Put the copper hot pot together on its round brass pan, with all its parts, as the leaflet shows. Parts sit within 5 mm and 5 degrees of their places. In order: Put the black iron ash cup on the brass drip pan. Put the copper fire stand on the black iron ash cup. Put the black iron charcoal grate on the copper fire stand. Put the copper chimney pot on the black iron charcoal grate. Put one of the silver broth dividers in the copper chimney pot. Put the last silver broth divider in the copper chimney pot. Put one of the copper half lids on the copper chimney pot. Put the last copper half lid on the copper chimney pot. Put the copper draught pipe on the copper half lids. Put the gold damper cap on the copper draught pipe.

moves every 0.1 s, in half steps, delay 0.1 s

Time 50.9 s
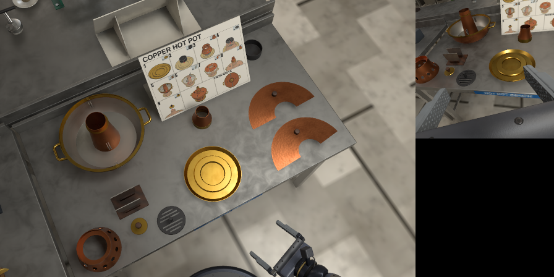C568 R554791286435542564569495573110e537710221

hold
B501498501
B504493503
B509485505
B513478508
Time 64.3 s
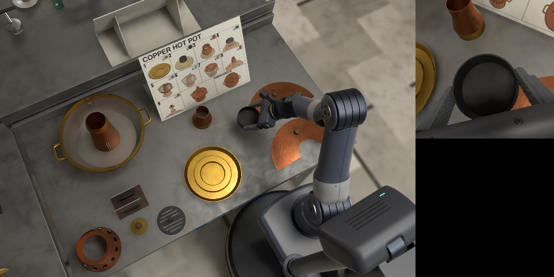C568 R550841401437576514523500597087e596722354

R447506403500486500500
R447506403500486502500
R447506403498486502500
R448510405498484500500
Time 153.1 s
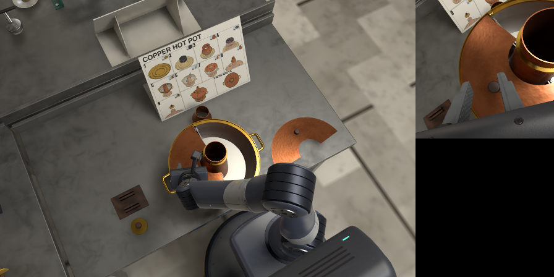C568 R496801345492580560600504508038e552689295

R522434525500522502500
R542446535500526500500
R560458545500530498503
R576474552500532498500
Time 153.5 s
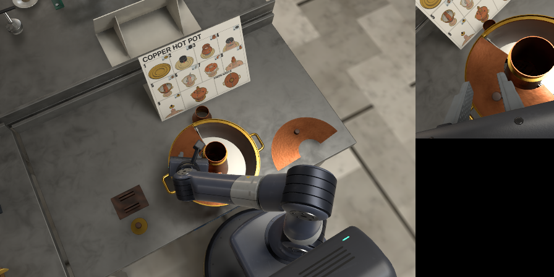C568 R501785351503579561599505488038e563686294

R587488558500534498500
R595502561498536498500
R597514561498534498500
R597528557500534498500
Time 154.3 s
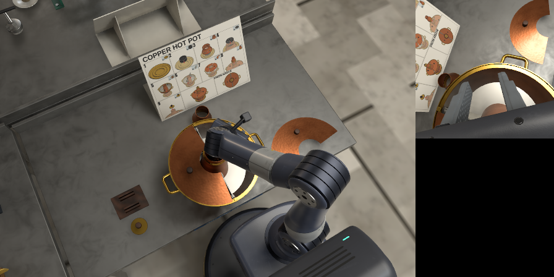C568 R541793374533581548580503440041e564687305

R588562538496532501500
R589564536498532500500
R589564534498532500500
R587564534498530502500
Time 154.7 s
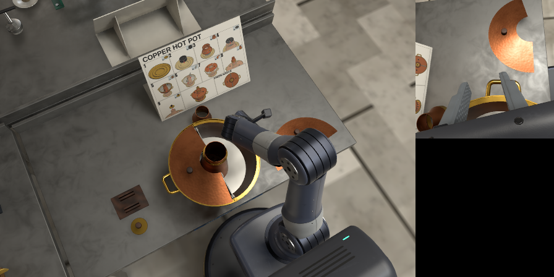C568 R558805381542582537565501424044e561691316

R587564534498530502500
R587564532500530500500
R587566532500530500500
R586568530500528502500
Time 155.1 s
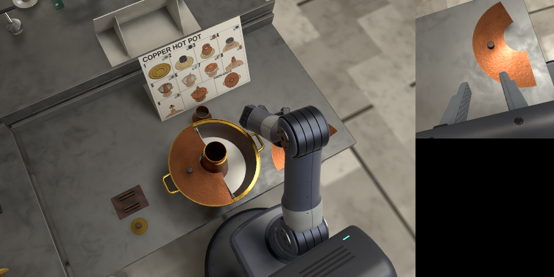C568 R580821389550583524543500410044e565701338

R580564529500526502500
R573560526502524500500
R562554520502522500500
R547544514500516502500
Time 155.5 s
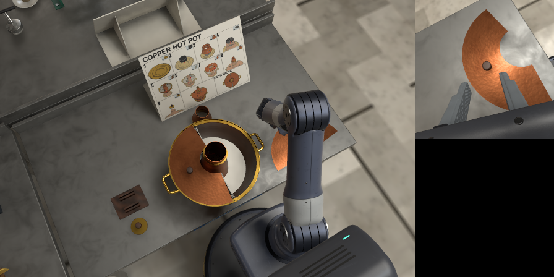C568 R595833395552584515526501404044e570709349

R532532511500510502500
R517518505
R506508501502502500500
hold
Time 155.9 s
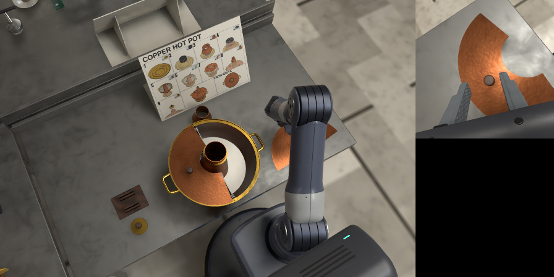C568 R603841398553584510518501402044e574715356

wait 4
R500500498
hold
hold
R500498498
hold
R500500498
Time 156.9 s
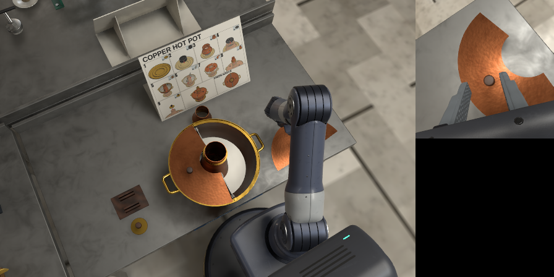C568 R603841398553584511517502401044e574715356

R504506499
R506512499
R512526500
R518540501
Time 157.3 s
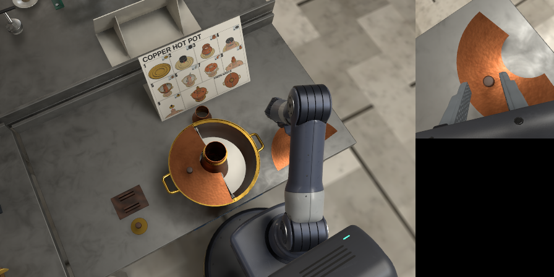C568 R604844398553584511517502402044e575718358

R516546499
R508544501
R502538500
R502532498
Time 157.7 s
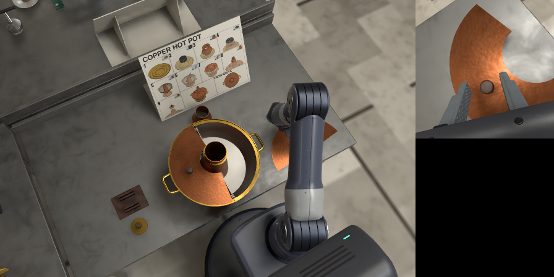C568 R606854398553584510517501401044e576725364

R500520498
R500512500
hold
hold
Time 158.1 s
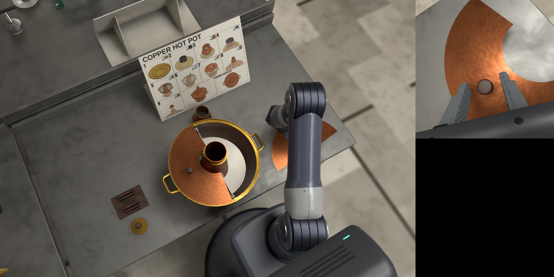C568 R606857398553584511517502401044e576728366

R502498498500500500460
R502498498500500500460
R500498498500500500460
hold
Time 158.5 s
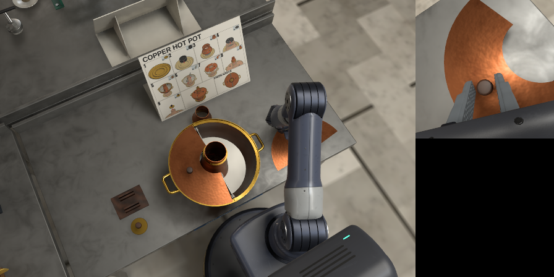C568 R606857398553584511517502401022e576728366

hold
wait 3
R502496498
R502492498
R502476498
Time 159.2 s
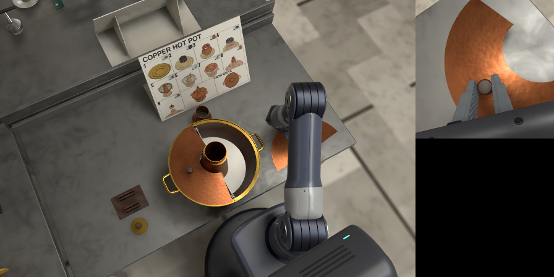C568 R606857398553584511517502402021e576728365

R501458496500504498500
R503434491500510498500
R506414485500516500500
R508400478500522500500
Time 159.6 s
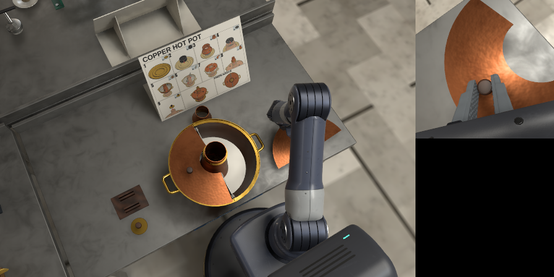C568 R607843396554584507510502401021e577717358

R508392474500526498500
R506388473500528498500
R503390471498532500500
R495396470498536500500
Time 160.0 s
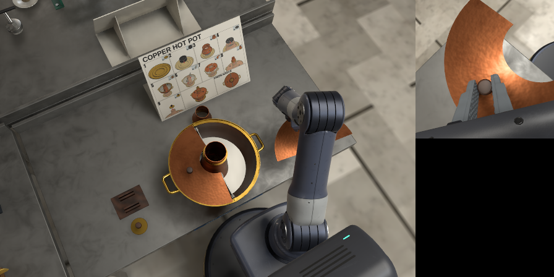C568 R608820390553584495488501401021e578703343

R481406473498538500500
R463426476500542500500
R448446478500548500500
R429464477500552500500
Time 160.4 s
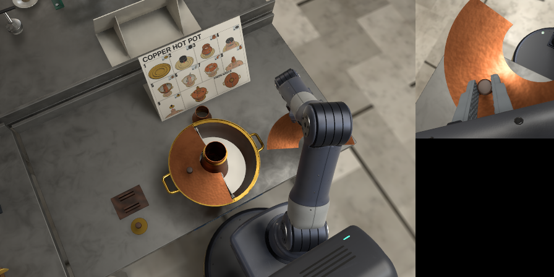C568 R600804384548585478457500410021e576698335

R415480478500556498500
R405492476500560498500
R401498476500562500500
R396500475500562500500
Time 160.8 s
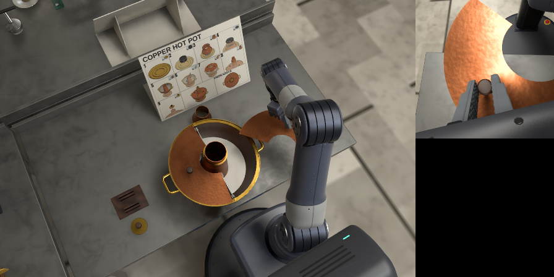C568 R579801380533585459422500437021e571700338

R392504476500560500500
R392510472500558500500
R395516467500554500500
R410524460498542500500
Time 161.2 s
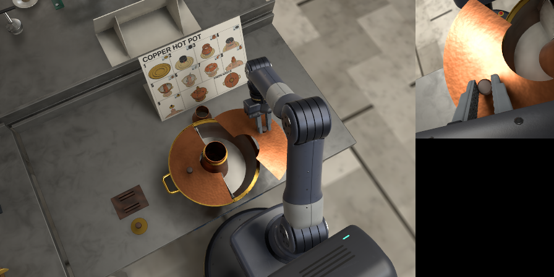C568 R556803374513585449403500476021e565702340

R424528456498532500500
R442526459500520500500
R462518468500512500500
R479510481
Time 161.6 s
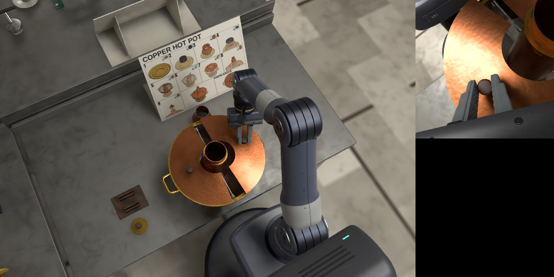C568 R542809366504585447400500493021e561702339

R492504491
hold
R500498498
R500498500
hold
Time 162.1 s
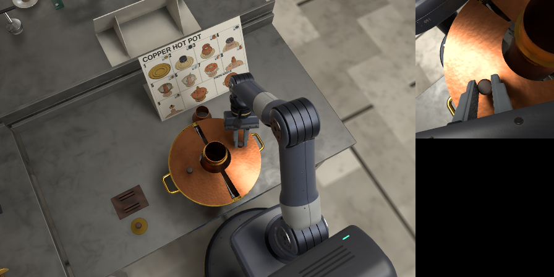C568 R541810365504585447400500493021e560702339

hold
hold
hold
R504498499
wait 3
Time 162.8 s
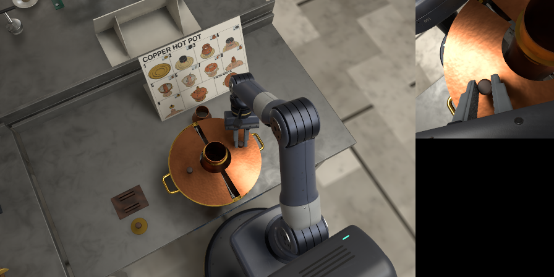C568 R541810365504585447400500493021e560702339

R500498498498502502500
R499500496498504502500
R499502496500504502500
R497506496500504502500
R500506498
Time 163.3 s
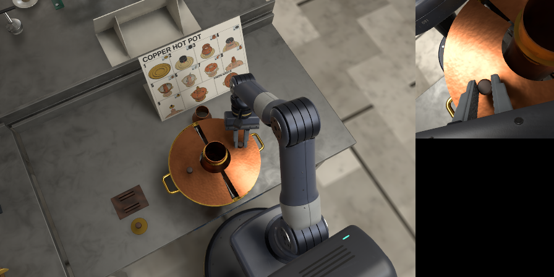C568 R541810364502584447400499495021e561703339

R500508500
R500508498
R500508498
R502506498
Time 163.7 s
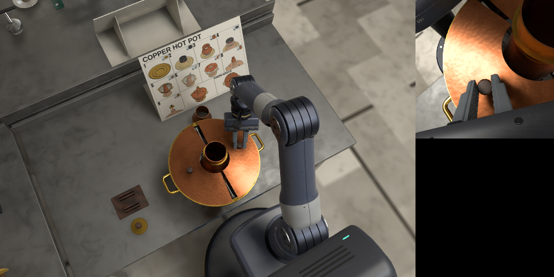C568 R540813364501584447400499496021e560704340

R502504498
R502502498
R502500500500500502500
hold
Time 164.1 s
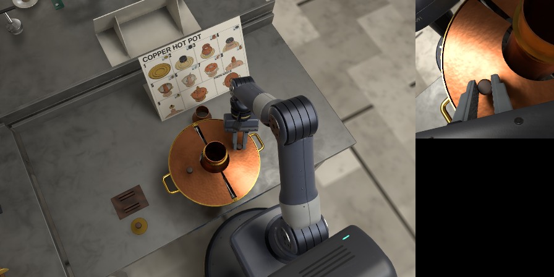C568 R540814364501584446400498496021e560704341

hold
R502498500
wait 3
R502500498500500500517
hold
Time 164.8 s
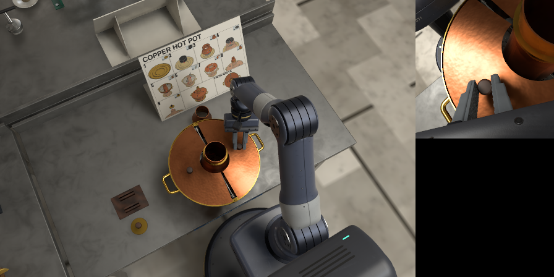C568 R540814364501584446400499497027e560704341

R500500500
R500500500
hold
hold
R502496498
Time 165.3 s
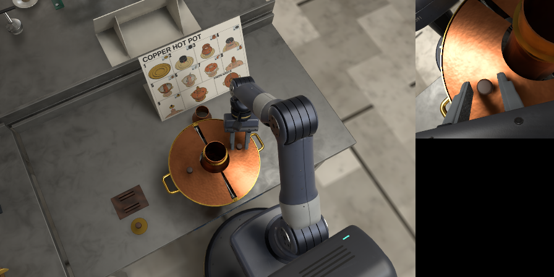C568 R540814364501584446400498497038e560704341

R502492498
R502480500
R500470502
R501464506500504500500
